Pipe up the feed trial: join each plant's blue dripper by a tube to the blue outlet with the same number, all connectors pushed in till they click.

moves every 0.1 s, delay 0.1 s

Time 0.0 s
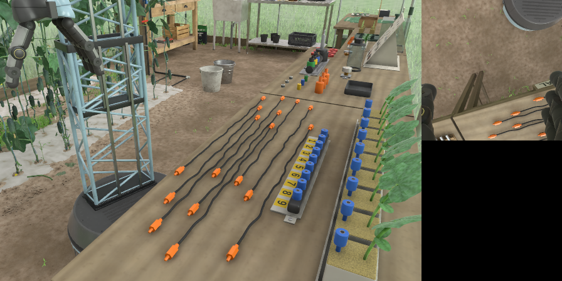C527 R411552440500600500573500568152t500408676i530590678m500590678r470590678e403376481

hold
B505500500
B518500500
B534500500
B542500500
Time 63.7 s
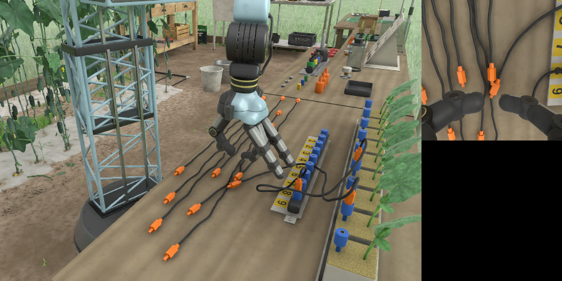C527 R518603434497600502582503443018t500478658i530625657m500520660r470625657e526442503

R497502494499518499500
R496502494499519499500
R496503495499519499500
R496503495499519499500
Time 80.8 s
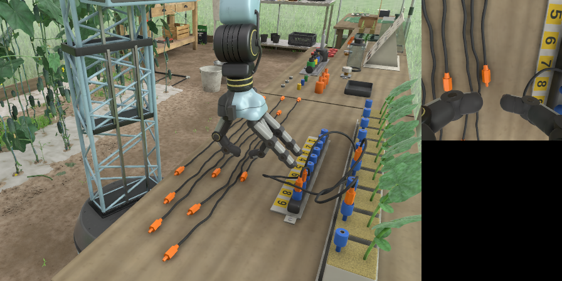C527 R523606437511599496590488458021t500476658i530625657m500521660r470625657e514432492

hold
hold
hold
hold
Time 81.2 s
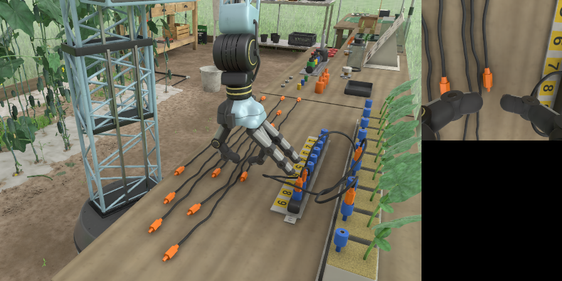C527 R522610437511599495590488457021t500476658i530625657m500521660r470625657e514436489

R501505502t500502500m500498500e498503496
R502511504t500501500m500497499e499507495
R503516505t500506497i500495504m500489495r500495504e500511494
R503518505t500502500i500500499m500498500r500499500e500513493
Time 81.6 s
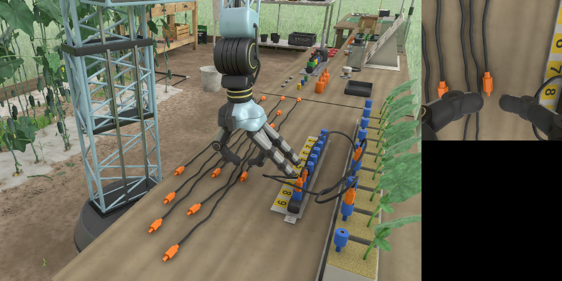C527 R523612438511599495590488457018t500477658i530624657m500519659r470625657e514437488

R502517504500499500500t500504499i500499501m500495499r500499501e499514492
R500514502t500508497i500495504m500489495r500495504e498511493
R500511501t500500501i500502499m500503502r500502499e498508494
R500508501e499506496
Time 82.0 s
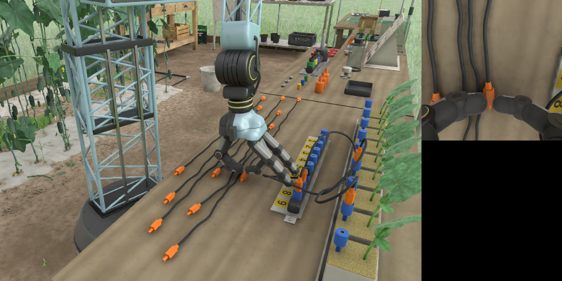C527 R524619440511599495590488458002t500484656i530620660m500509656r470620660e514443486

R501505500e499504497
R500506500t500495503r500501499e499505497
Rt500497504m500498501e499504497
Rt500500504m500495500
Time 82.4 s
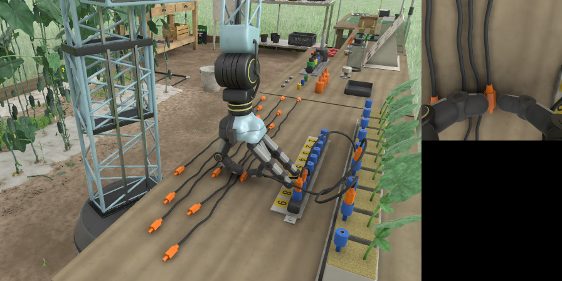C527 R524621440511599495590488458010t500484654i530625657m500517660r470624658e514444485

Rm500495500
Rt500500504m500494499
Rt500500504m500499499
Rm500500499
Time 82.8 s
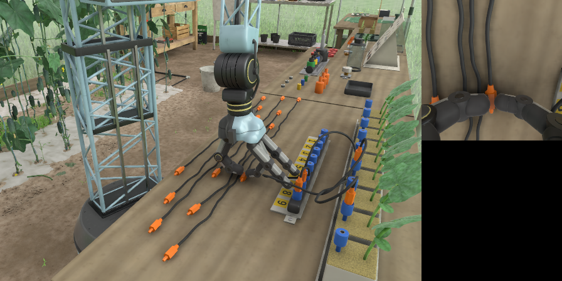C527 R523620440511599495590488458003t500486654i530625657m500513661r470623659e513444484

Rt500500504
hold
Rt500499504
Rt500499504
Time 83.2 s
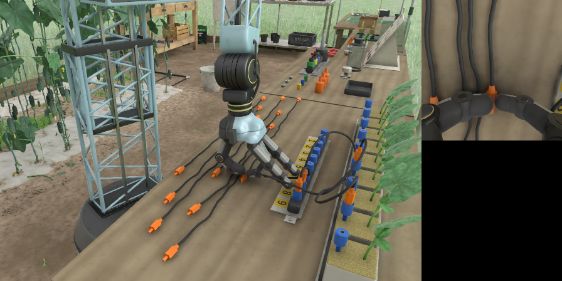C527 R524621440511599495590488458001t500490654i530625657m500514660r470623659e513444484

Rt500499504
Rt500499504
Rt500499504
Rt500499504m500499500
Rt500499504
Rt500499504m500499500
Rt500497502i500499501m500494497r500501499
Ri500498502r500499500
Ri500497503r500499501
